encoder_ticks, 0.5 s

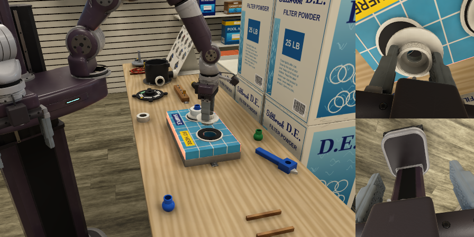R joints -13 7 15 129 0 30 13, 327 -125 1081, 0 0 -100, 0 -100 0, 94. L joints 47 33 30 90 -1 28 158, 331 480 955, -2 0 -100, -41 91 0, 46. Torso joints 807. Base. Camera 926 -247 1399, -65 62 -44, 70 71 -3
1897,2126,2214,3517,2046,2384,2201,94,2581,2423,2391,3069,2036,2365,3847,46,807,0,0,2048

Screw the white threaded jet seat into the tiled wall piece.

1898,2125,2214,3518,2047,2384,2199,94,2542,2462,2397,3041,2043,2344,3944,36,807,0,0,2048
